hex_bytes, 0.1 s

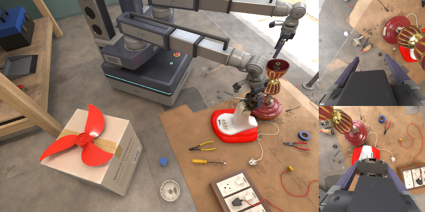R 397 708 509, 32 95 1, 4 0 -100, 74. L 623 720 858, 0 100 0, -44 0 -90, 80. Camera 1060, -8 81 58, 99 10 0

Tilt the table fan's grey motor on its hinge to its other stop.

8187FE8188017C180B292800800800800800800000
